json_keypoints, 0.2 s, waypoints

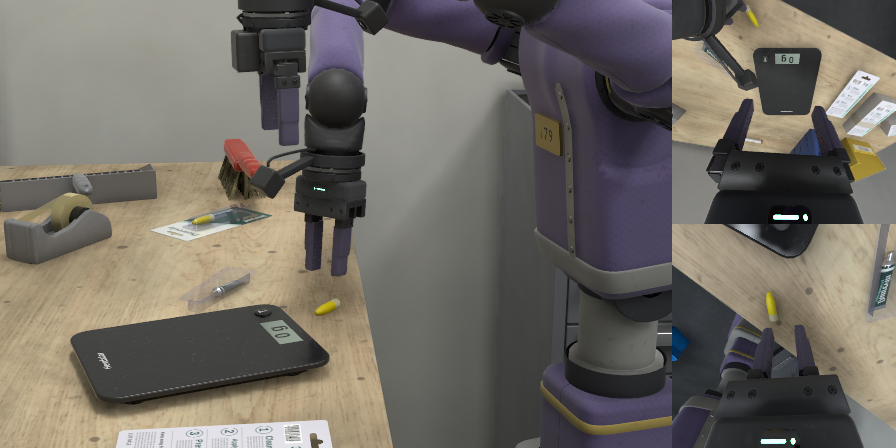R 370 8 50, 9 7 -99, 63 -78 1, 24. L 440 107 225, 0 0 -100, 0 100 0, 68. Camera 654 1112 427, -25 -93 -28, -97 26 -1
{"right": {"points": [358.8, -0.4, 169.2, 356.0, 24.9, 49.9, 383.9, -9.2, 50.2]}, "left": {"points": [439.8, 106.7, 345.3, 439.5, 150.8, 225.3, 439.6, 62.8, 225.2]}}

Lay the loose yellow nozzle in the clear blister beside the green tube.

{"right": {"points": [350.4, 11.6, 167.4, 348.9, 38.8, 48.4, 376.2, 4.2, 48.3]}, "left": {"points": [439.6, 107.0, 345.3, 439.4, 151.1, 225.3, 439.5, 63.1, 225.2]}}
